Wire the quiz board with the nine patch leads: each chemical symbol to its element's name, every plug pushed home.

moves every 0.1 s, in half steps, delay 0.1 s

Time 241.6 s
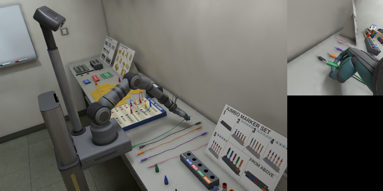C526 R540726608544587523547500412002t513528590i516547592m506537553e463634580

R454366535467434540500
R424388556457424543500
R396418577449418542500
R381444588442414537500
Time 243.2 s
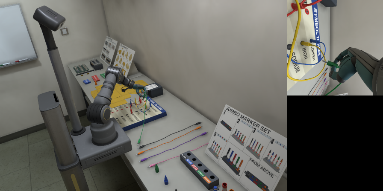C526 R471700655543568441581500559002t513528590i516546592m506537553e435629597

R467584517489480489500
R487584506
R497570501
R500556500
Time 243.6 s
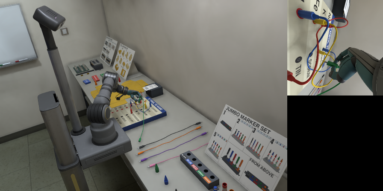C526 R463712660556559442572500570002t513528590i516546592m506537553e430639602

R501538498
hold
hold
hold
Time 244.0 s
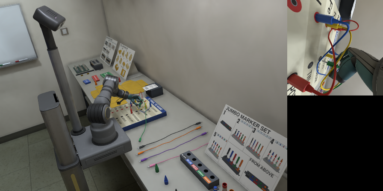C526 R463719660557559442571500570002t513528590i516546592m506537553e429644604

hold
hold
hold
R507502503
R511504504
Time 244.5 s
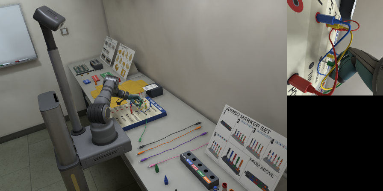C526 R463720660557559442571500570002t513528590i516546592m506537553e429644604

R514508503
R511508500
R511508500
R510508497
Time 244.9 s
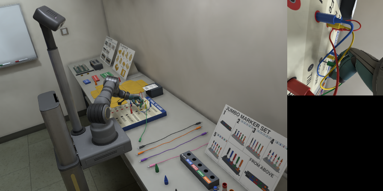C526 R465721661557559442571500570002t513528590i516546592m506537553e429646604

R510510497
R510510497
R507508499
R503508497
